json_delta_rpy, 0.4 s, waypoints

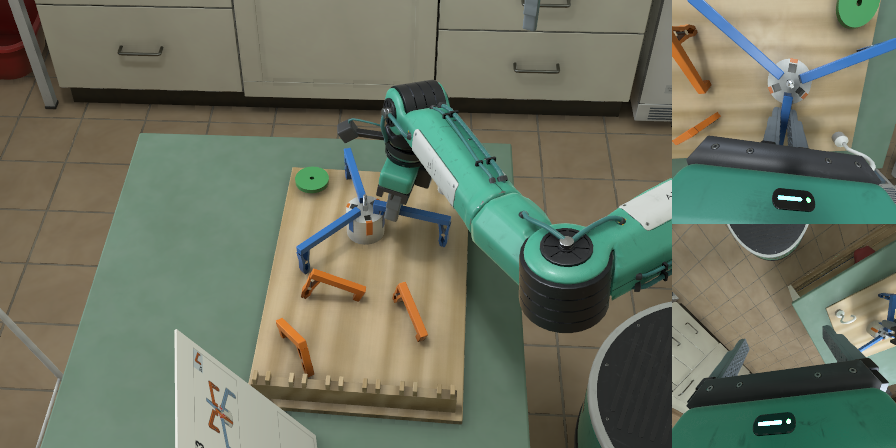R 497 19 1119, 0 0 -100, 0 100 0, 110. L 608 342 915, 14 2 -99, 11 -99 -1, 11. Camera 193 1358 2032, 31 -62 -72, -90 -42 -3

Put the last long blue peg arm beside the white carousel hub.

{"right": {"position": {"x": 0.5, "y": 0.2, "z": -0.8}}, "left": {"position": {"x": 0.8, "y": 0.5, "z": -9.3}, "rotation": {"roll": -0.1, "pitch": 0.0, "yaw": 0.0}, "grip": 0.00}}
